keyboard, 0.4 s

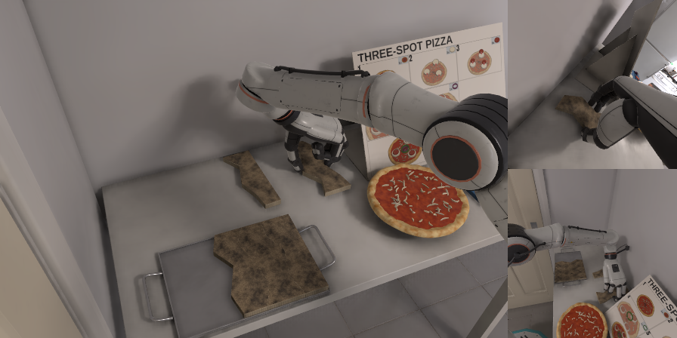R 133 704 792, 2 100 0, 94 -2 35, 54, tips 21 33 176, 34 112 178, 9 106 177, -14 57 89, -30 56 80. Base. Camera 726, -1 68 74, 100 1 0

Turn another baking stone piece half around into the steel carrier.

> a3 r28 s4 q2 x15 index 0 -1 0 middle 0 -1 -1 ring 0 1 -4 little -1 1 -3
